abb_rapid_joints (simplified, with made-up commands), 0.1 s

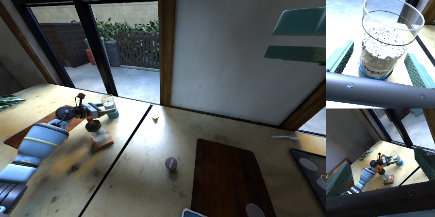R joints 94 44 -11 137 -98 66 47, 424 -135 471, 56 83 -7, 76 -54 -36, 110. L joints 62 42 -11 75 -92 45 -47, 702 405 82, 81 -47 -35, -50 -87 0, 88. Torso joints 334. Base. Head 7 39. Camera 223 10 495, 77 9 -63, 12 -99 0
T_ROB_R: MoveAbsJ [94.5,44.4,-10.8,136.8,-98.4,66.2,47.0], v10, fine, tool0;
T_ROB_R: g_MoveTo 110.0;
T_ROB_L: MoveAbsJ [62.4,42.0,-11.1,74.7,-92.4,45.1,-47.2], v10, fine, tool0;
T_ROB_L: g_MoveTo 88.0;
Set_torso [334.0];
Set_base [0.0,0.0,0.0];
Set_head [7.0,39.0];

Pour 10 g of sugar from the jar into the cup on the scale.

T_ROB_L: MoveAbsJ [65.3,39.6,-12.8,70.9,-93.4,44.6,-48.6], v200, fine, tool0;
Set_base [-0.1,-0.2,0.0];
